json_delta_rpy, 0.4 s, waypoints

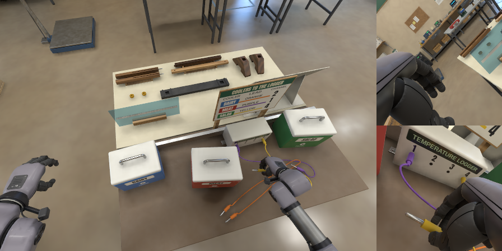R 346 -425 839, -2 7 -100, 94 -33 -4, 8, tips 15 35 124, 22 59 125, 5 58 125, -12 43 56, -28 40 51. L 490 395 1075, 38 8 -92, -92 17 -36, 40, tips 15 -19 124, 23 -75 126, 5 -74 125, -13 -75 122, -34 -75 110. Base. Head -15 60. Camera 224 -17 1659, 48 -13 -87, -26 -97 0

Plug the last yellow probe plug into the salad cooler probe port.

{"right": {"position": {"x": -15.4, "y": -74.4, "z": 27.5}, "rotation": {"roll": -0.6, "pitch": 0.7, "yaw": -26.7}, "grip": 0.00, "thumb": {"thumb_x": 1.9, "thumb_y": 8.5, "thumb_z": -2.9}, "index": {"index_x": 0.0, "index_y": -4.9, "index_z": -1.6}, "middle": {"middle_x": 0.0, "middle_y": -4.1, "middle_z": -2.1}, "ring": {"ring_x": 0.1, "ring_y": 0.0, "ring_z": -0.1}, "little": {"little_x": 0.2, "little_y": 0.1, "little_z": -0.1}}, "left": {"position": {"x": 0.1, "y": -0.3, "z": -0.2}, "thumb": {"thumb_x": 0.3, "thumb_y": -0.3, "thumb_z": -0.1}, "index": {"index_x": 0.2, "index_y": 0.7, "index_z": 0.2}, "middle": {"middle_x": 0.0, "middle_y": 0.4, "middle_z": -0.5}, "ring": {"ring_x": -0.3, "ring_y": 0.4, "ring_z": 0.0}, "little": {"little_x": -0.4, "little_y": -0.2, "little_z": -0.1}}}
